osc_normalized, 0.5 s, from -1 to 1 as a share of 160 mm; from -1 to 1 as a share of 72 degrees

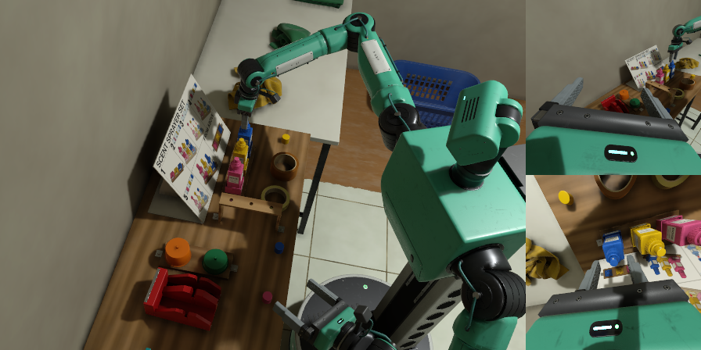R 405 -607 183, 0 0 -100, 47 88 0, 50. L 497 152 444, 52 -85 -13, -82 -44 -38, 110. Camera 766 530 1426, -23 -57 -79, -96 25 9

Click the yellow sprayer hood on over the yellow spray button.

[-0.485, -0.008, 0.038, -0.067, -0.072, -0.068, 0.08, -0.004, -0.001, 0.002, 0.000, 0.000, 0.000, -1.00]
